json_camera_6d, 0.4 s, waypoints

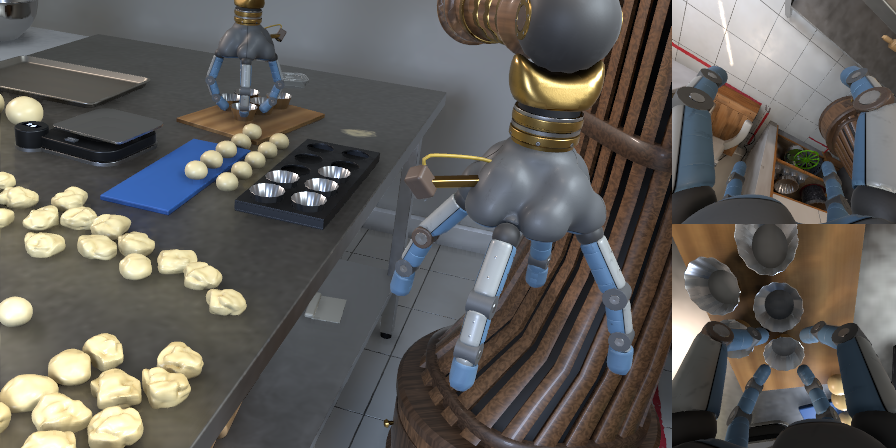R -207 -272 1709, -9 90 42, 11 43 -90, 67, tips 0 -43 179, 44 0 179, 0 44 179, -43 0 179. L 164 90 735, -9 90 42, -86 -28 42, 195, tips 0 110 179, 110 0 179, 0 -110 179, -110 0 179. Base. Camera 543, 9 -90 -42
{"right": {"position": [-0.207, -0.272, 1.709], "rotation": [0.990, 0.039, 0.137, 0.107, 0.431, -0.896], "gripper": 0.067, "thumb": [0.000, -0.043, 0.179], "index": [0.044, 0.000, 0.179], "middle": [0.000, 0.044, 0.179], "ring": [-0.043, 0.000, 0.179]}, "left": {"position": [0.164, 0.090, 0.735], "rotation": [-0.498, 0.328, -0.803, -0.863, -0.282, 0.420], "gripper": 0.195, "thumb": [0.000, 0.110, 0.179], "index": [0.110, 0.000, 0.179], "middle": [0.000, -0.110, 0.179], "ring": [-0.110, 0.000, 0.179]}, "base": [0.000, 0.000, 0.000]}

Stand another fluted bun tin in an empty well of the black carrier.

{"right": {"position": [-0.207, -0.272, 1.709], "rotation": [0.990, 0.039, 0.137, 0.107, 0.431, -0.896], "gripper": 0.057, "thumb": [0.000, -0.038, 0.179], "index": [0.038, 0.000, 0.179], "middle": [0.000, 0.039, 0.179], "ring": [-0.038, 0.000, 0.179]}, "left": {"position": [0.163, 0.090, 0.736], "rotation": [-0.498, 0.328, -0.803, -0.863, -0.282, 0.420], "gripper": 0.195, "thumb": [0.000, 0.110, 0.179], "index": [0.110, 0.000, 0.179], "middle": [0.000, -0.110, 0.179], "ring": [-0.110, 0.000, 0.179]}, "base": [0.000, 0.000, 0.000]}
